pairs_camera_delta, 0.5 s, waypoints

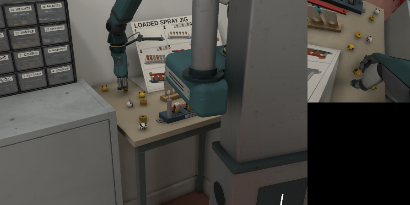R -117 -93 1408, 9 48 88, -8 88 -47, 27, tips 15 28 125, 22 69 99, 5 72 105. Base. Camera 551, -2 -91 -42

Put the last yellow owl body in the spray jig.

position x=+0 y=+10 z=+7 rotation rx=+0.1 ry=+0.2 rz=+0.2 thumb thumb_x=+0 thumb_y=+0 thumb_z=-1 index index_x=+1 index_y=+0 index_z=+0 middle middle_x=+0 middle_y=+0 middle_z=+0 | base forward=+0 left=+0 turn_left=+0.0
